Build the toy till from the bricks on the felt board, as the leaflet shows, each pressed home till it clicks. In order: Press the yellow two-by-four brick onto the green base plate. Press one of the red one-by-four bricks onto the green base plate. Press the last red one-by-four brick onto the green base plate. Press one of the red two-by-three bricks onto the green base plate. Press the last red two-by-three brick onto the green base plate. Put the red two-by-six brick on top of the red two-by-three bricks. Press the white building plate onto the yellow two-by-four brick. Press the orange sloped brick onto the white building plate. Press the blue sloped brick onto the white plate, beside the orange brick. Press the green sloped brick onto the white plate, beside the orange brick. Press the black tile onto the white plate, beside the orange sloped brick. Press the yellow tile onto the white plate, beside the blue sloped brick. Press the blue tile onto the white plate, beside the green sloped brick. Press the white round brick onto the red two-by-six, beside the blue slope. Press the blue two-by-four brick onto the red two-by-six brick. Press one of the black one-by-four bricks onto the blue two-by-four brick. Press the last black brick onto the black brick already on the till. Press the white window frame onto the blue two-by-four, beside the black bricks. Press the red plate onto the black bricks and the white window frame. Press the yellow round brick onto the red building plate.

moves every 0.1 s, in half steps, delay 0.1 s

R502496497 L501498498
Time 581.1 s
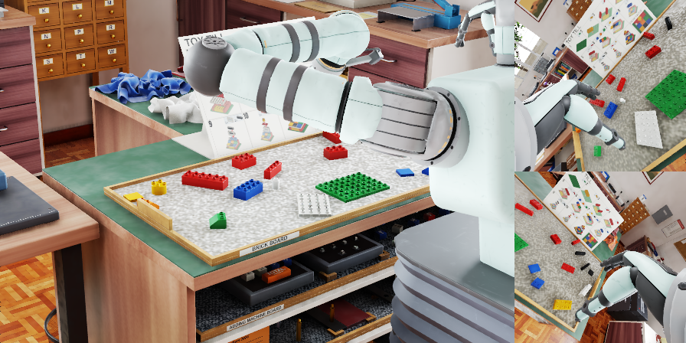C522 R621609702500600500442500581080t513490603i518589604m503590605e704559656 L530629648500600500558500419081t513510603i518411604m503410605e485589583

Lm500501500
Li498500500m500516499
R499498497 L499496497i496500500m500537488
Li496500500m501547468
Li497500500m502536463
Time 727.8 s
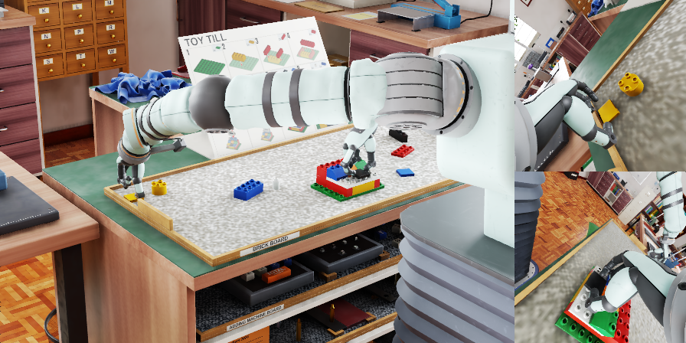C522 R557669667506600493421500439016t514518591i514558592m505538553e643618694 L439676657501600500553499416029t512489591i513432591m505464562e487603579

R503498499
hold
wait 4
R504498500 L507496500
hold
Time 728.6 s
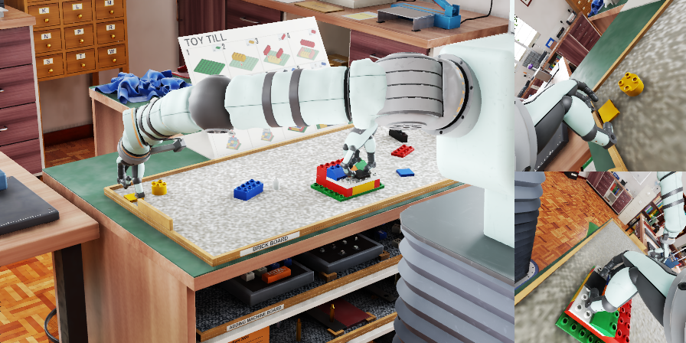C522 R557669667506600493421500439016t514518591i514558592m505538553e644618694 L439676657501600500554499416029t512489591i513432591m505464562e487603579

hold
hold
R501498503498498496500
R499498506496498495500
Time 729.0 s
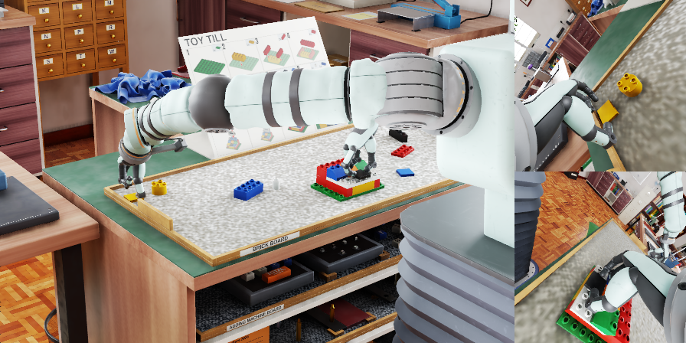C522 R557669667506600493421500439016t514518591i514558592m505538553e643618694 L440676657501600500553499415029t512489591i513432591m505464562e487603579

R500498504497498498500
R501500503
R503502499
R503502499
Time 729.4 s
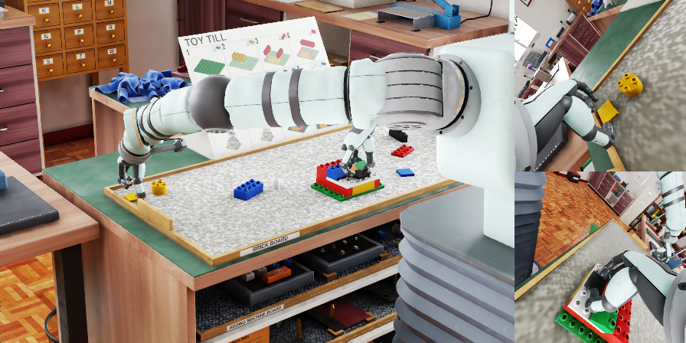C522 R557669668508599491422501438016t514518591i514558592m505538553e642618694 L440676657501600500553499416029t512489591i513432591m505464562e487603579

R503500499
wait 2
Rt500502499i501497499
R503496499t499500500i500499500
Rt500499500i500501500
Rt500498500i500502500
R503496499t500497500i500503500
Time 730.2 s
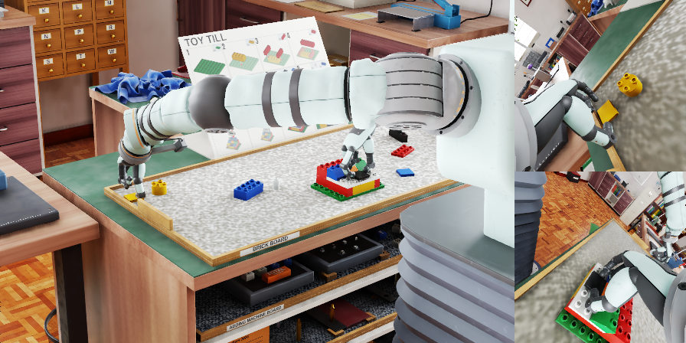C522 R557670668508599491422501438017t514518591i514558592m505538553e642618694 L440676657501600500553499416029t512489591i513432591m505464562e487603579

R503494499i499504500m500499503
R503488499m500500505
R499486497501500503500m500500506
R486488484502500520500m500500505
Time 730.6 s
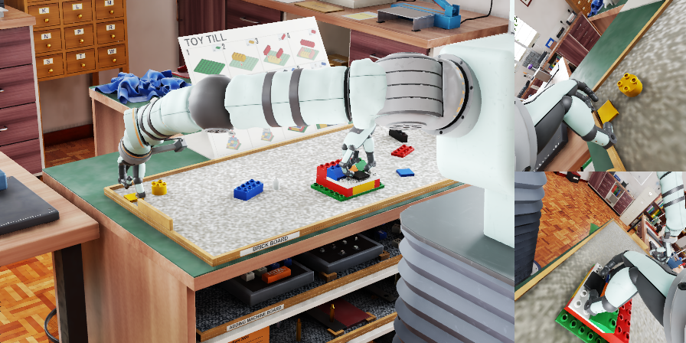C522 R557668668508599491422500438021t514515591i514562592m505537556e642618694 L440676657501600500553499416029t512489591i513432591m505464562e487603579

R477490472502502534500m500500504
R486496480503502525500t500501499m500499503
R497504493501500510500
R501510498
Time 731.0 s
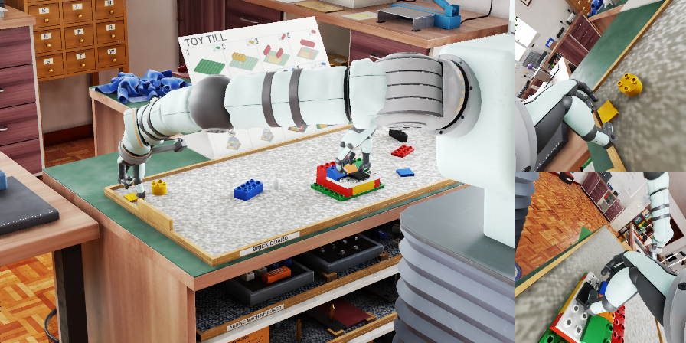C522 R553668664491599493422488438021t514516591i514563592m505536561e645623692 L440676657501600500553499416029t512489591i513432591m505464562e487603579

R503516499m500500501 L503496499
R503516499
R501520498
R501516498t499499502
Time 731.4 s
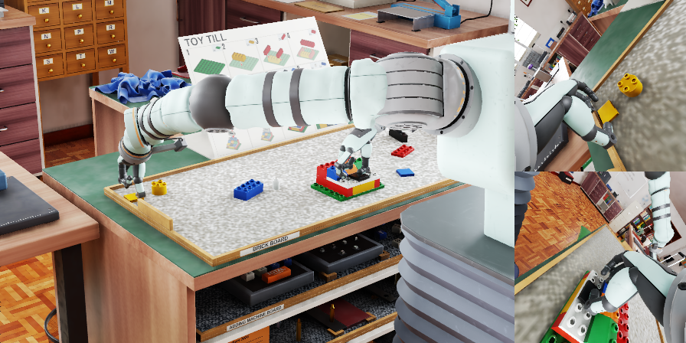C522 R553670665490599493422488438019t514517589i514563592m505536562e645624692 L440676657501600500554499416029t512489591i513432591m505464562e487603579

R501512498
R499498497t500497503
R498484499
R500482500t500497503
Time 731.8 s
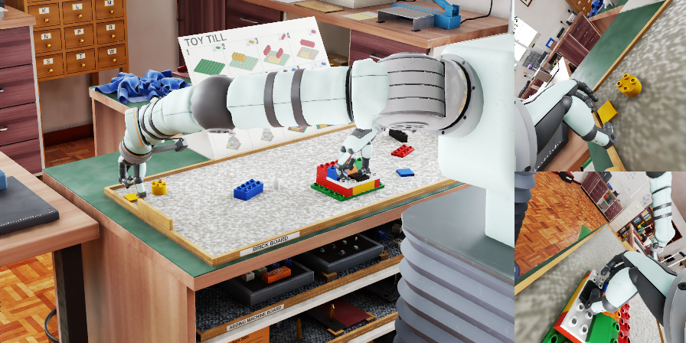C522 R553670664491599493422489438019t513517589i514563592m505536562e645624692 L440676657501600500554499416029t512489591i513432591m505464562e487603580

Rt500499501
Rt500501499
hold
Rt500499499i500503500 Lt501497500i500503500
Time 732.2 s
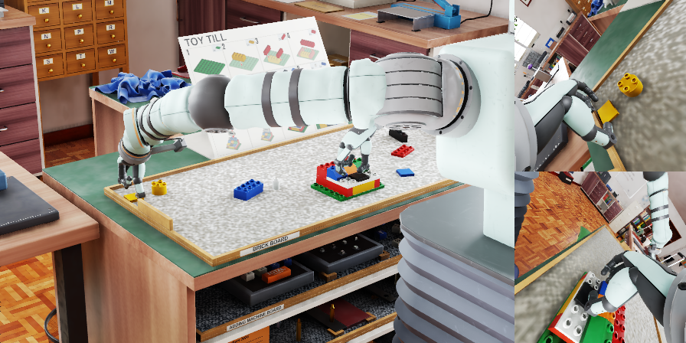C522 R552668664490599492422488438021t513515591i514563592m505536562e645623692 L440676657501600500553499415029t512489591i513432591m505464562e487603579

R501492498t498495500i499506500 L503504499502498501500t501494499i500505500
R504484500500502500500 L504510500i500505500e504502512
R521486515501508498500t499496500 L506508499i501505500e504504512
R539490531502514497500t501498500 L504504498i500505500e505510508
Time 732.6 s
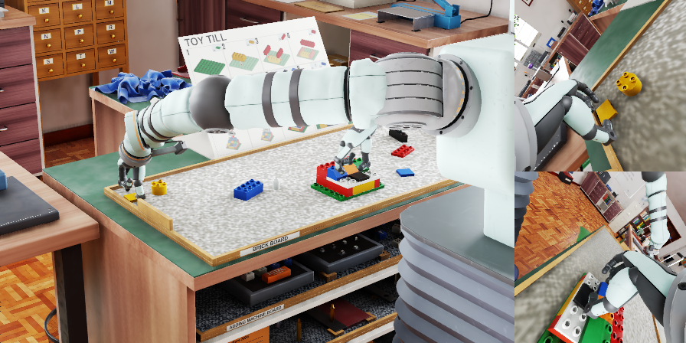C522 R553667665490599492422488439027t512512591i513567592m505536562e646622693 L440678657500600500554500416023t513485590i513436592m505464562e487603580

R561492549503522495500 L506502499t500499500i500505500e503510507
R576494563504530493500 Lt500504500i501505500e503506507
R583494572504532493500 Li501505500
R584496573502532492500 Li501505500
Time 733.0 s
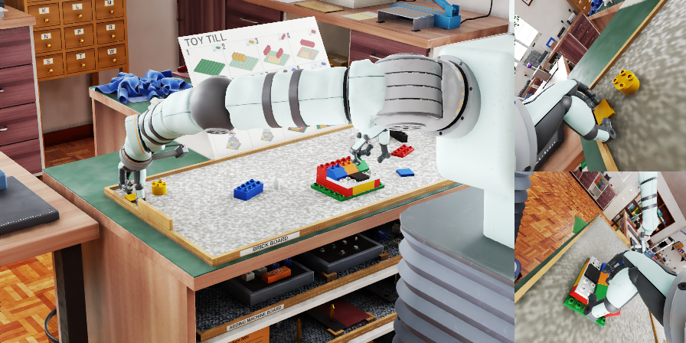C522 R565665675493600496412492452029t513510591i513568592m505536562e660618695 L440679657500600500554500416019t513484590i514442592m505464562e488603581

R578506564502530492500 Li501505500
R566516557502526492500 Lt499501500i500505500
R550540545501520494500 Li500505500
R536556529502514497500 L501496498t500499500i500501499
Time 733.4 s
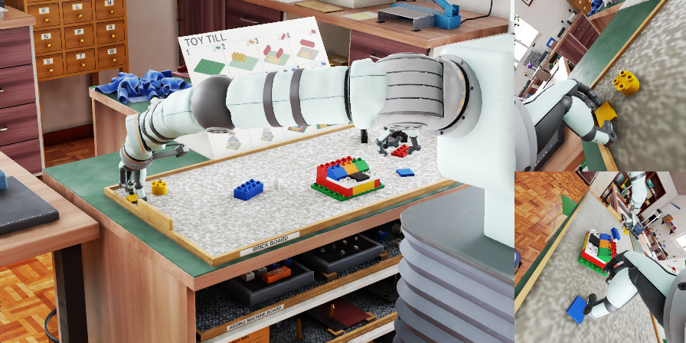C522 R583668692499600499403498475029t513510591i513568592m505536562e678613693 L440679657500600500554500416020t513488590i515448592m505464562e488603581

R519538514 L501492498t501496500i501502498m500500498
R505512503501502498500 L502484497m500500497
L502472497t500495499i500504498
L504466498i501506498m500500497
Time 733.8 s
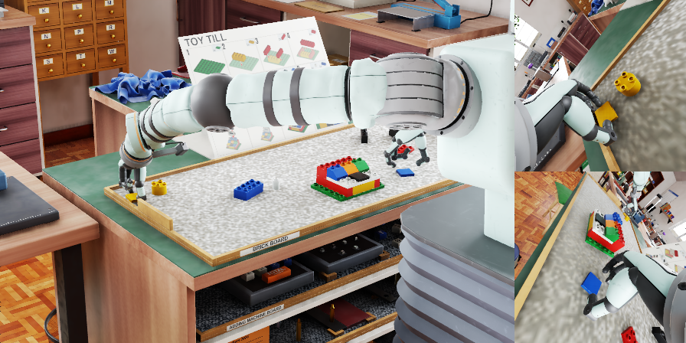C522 R587675695500600500402500480029t513510591i513568592m505536562e679615692 L440677657500600500554500416019t514486591i515447592m505463561e487602580

L504464498i501506498m500500497
L507468497
L526476500500508500500m500500497
L553484502500520500500
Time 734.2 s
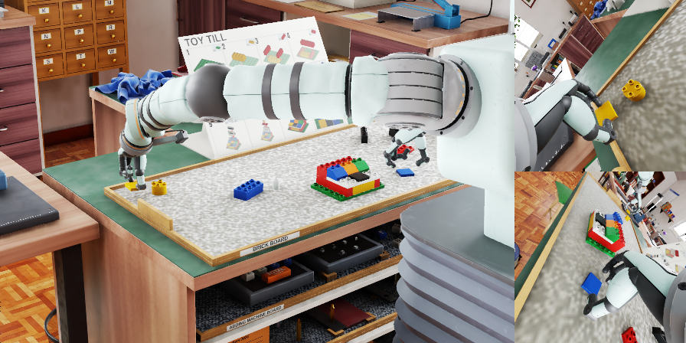C522 R587675694500600500402500480029t513510591i513568592m505536562e679615692 L440671657500600500554500416018t514485591i515446593m505463557e486597578

L583488502501530498500
L604488503502538497500m500500498
L615488505502544497500
L619490505499546497500
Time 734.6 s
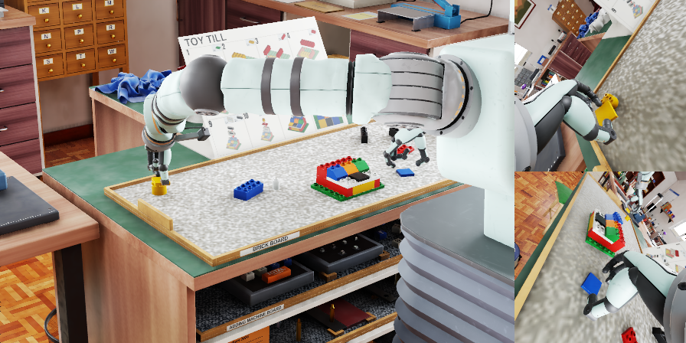C522 R586675694500600500402500480029t513510591i513568592m505536562e679615692 L460668658501600501531501405018t514485591i515446593m505463554e484592571

L620490503499546497500m500499499e499494494
L621488506500546496500e501496503
L621488506499546494500e502500508
L622488504499546494500e503506514
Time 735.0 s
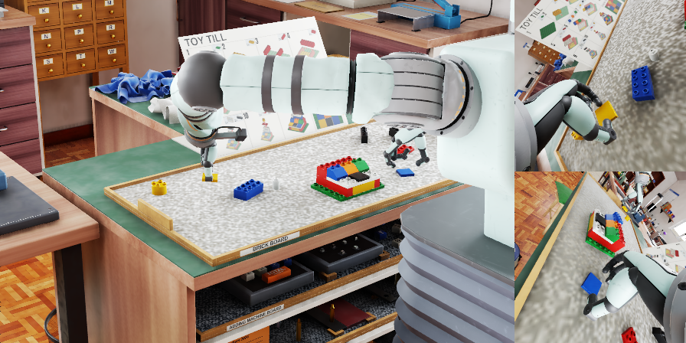C522 R586675695500600500402500480029t513510591i513568592m505536562e679615692 L482667659502600500501500400018t514485591i515446593m505463553e483591570

L622488504500546496500e505508522
L621488506500546496500
L619490505498546496500
L619490505498546496500
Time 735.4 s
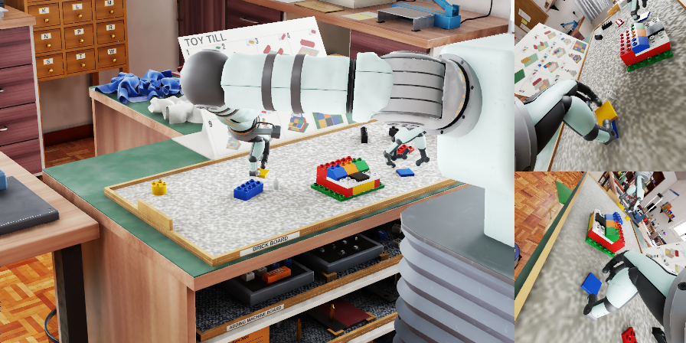C522 R586675694500600500402500480029t513510591i513568592m505536562e679614692 L508665661504600499467500405018t514485591i515446593m505462553e484591574

L618488507498544496500
L617488504499544497500
L607492502499540497500
L592496503499536497500e524510552
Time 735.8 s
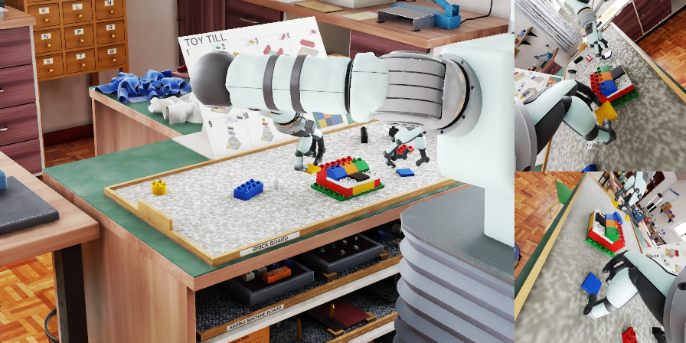C522 R587675695500600500402500480029t513510591i513568592m505536562e679614692 L534663662505600496437500422018t514485591i515446593m505462553e488594584

L572504502499528497500e524514545
L548512502498518499500
L523514500
L507516497501502498500
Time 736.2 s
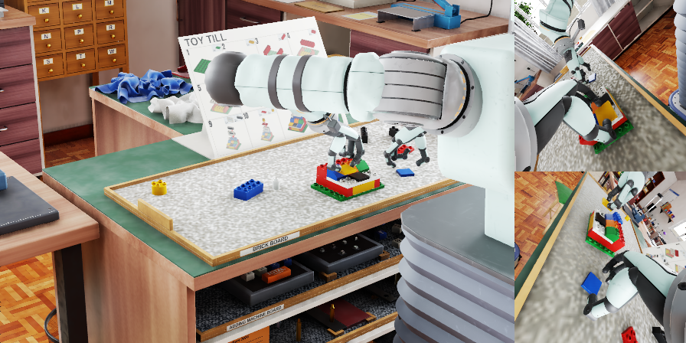C522 R587675695500600500402500480029t513510591i513568592m505536562e679614692 L551664663505600493422500438018t514485591i515446593m505462553e493597594

L500516496
L498514496
L498508499
hold
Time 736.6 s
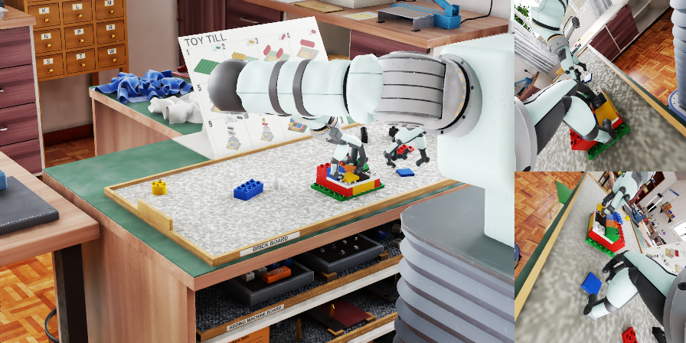C522 R587675695500600500402500480029t513510591i513568592m505536562e679614692 L551669663506600493421500438018t514485591i515446593m505462553e494601594

hold
hold
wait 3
R499496497 L498498496
R498496496
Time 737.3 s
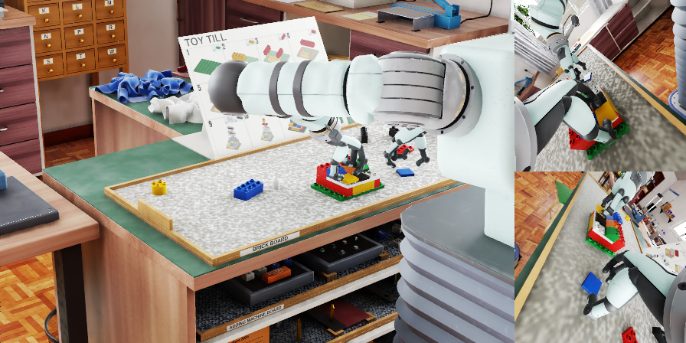C522 R587675695500600500402500480029t513510591i513568592m505536562e679614692 L551669663506600494421500438018t514485591i515446593m505462553e494601594

hold
hold
hold
L502496504497496501500
L504496509494492499500
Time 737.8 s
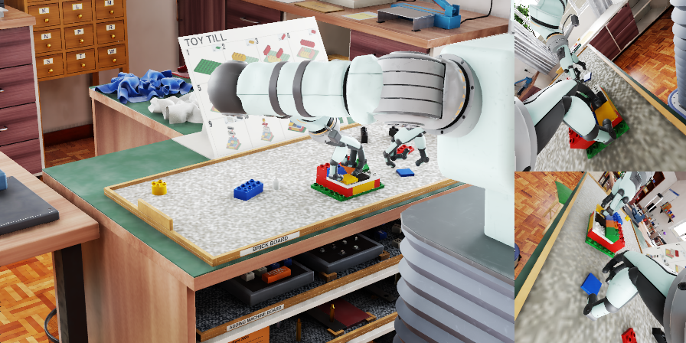C522 R586675694500600500402500480029t513510591i513568592m505536562e679615692 L551669663506600494421500438018t514485591i515446593m505462553e493601594

L503498507496494500500
hold
L499500497
L499504497
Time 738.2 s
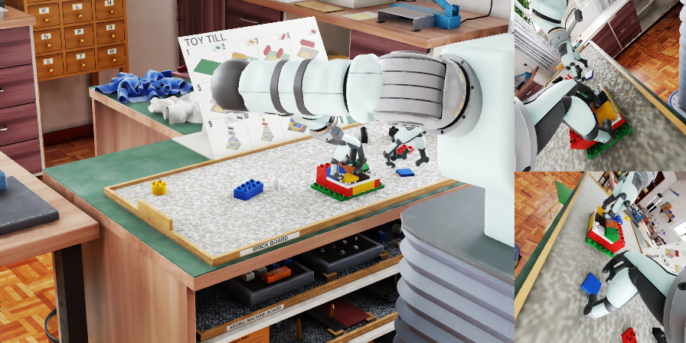C522 R586675694500600500402500480029t513510591i513568592m505536562e679615692 L551669664506599491424498435018t514485591i515446593m505462553e495600596

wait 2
L499498497t499498499i501505498
L499496497t500499499i500502499
Lt500501500i500499500
Lt500502500i500498500
Lt500503500i500497500
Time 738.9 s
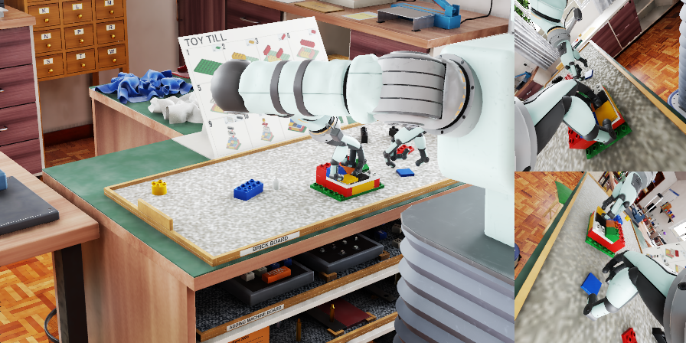C522 R586675694500600500402500480029t513510591i513568592m505536562e679615692 L551670664506599491424499435019t514485591i515446592m505462553e495601596

L499494497t499504500i499494500m500500502
L499490497t500501499i499493499m500501505
L503488499503500499500t500498499m500501506
L515488507518498497500t500496499i499497499m500501506
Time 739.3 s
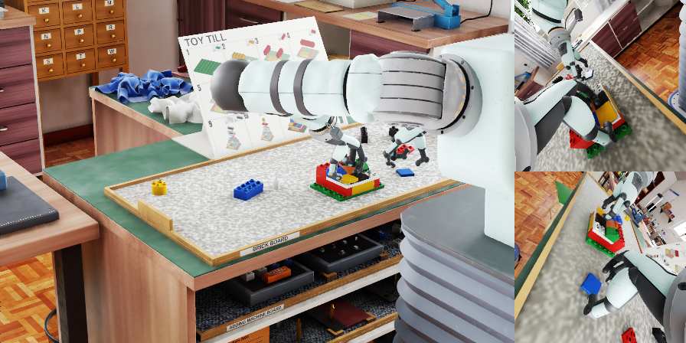C522 R586675694500600500402500480029t513510591i513568592m505536562e679615692 L551669664506599491424499435025t513489591i515440592m505463555e494600596

L525490513534498495500t500496500m500500504
L519496507525500494500m500500503
L507504500
L501510498
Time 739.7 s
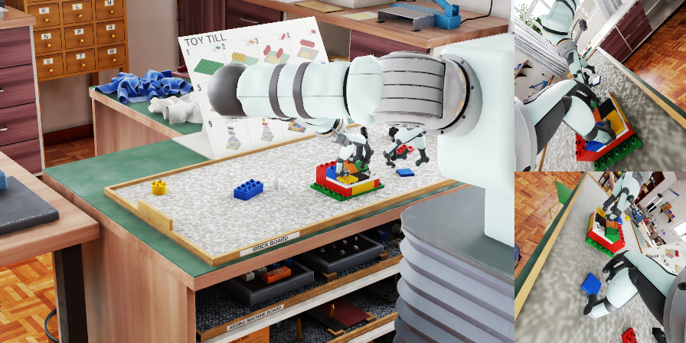C522 R586675694500600500402500480029t513510591i513568592m505536562e679615692 L555667667509599507424511436022t513485590i514437591m505464561e493602593

R501498498 L501514498
L501516498
L501520498
L501516498
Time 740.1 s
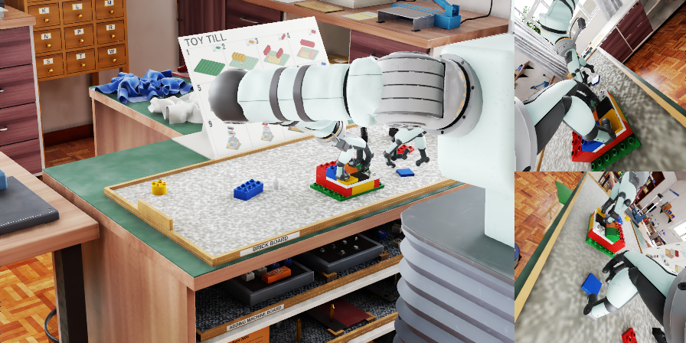C522 R586675694500600500402500480029t513510591i513568592m505536562e679615692 L555670667509599507425512435021t513484589i514437591m505464562e494604593

L501514498t500500502
L501500498
L501486498
L503484499t501501502
